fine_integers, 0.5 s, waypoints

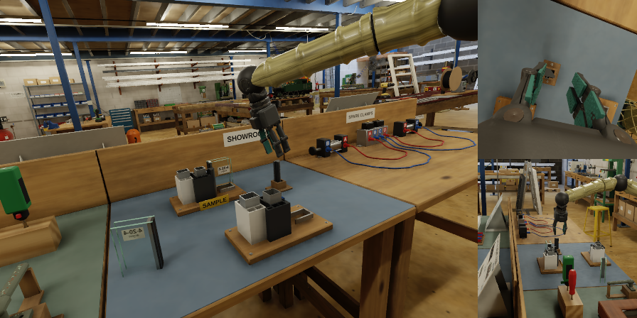R 940 -398 158, -4 -33 -94, -99 11 1, 50. Camera 348 118 350, 82 -50 -27, -54 -83 -9
93978,-39754,15838,19121,-21395,3178,4986

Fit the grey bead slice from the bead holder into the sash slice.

95222,-41518,14438,19160,-21365,3324,4986
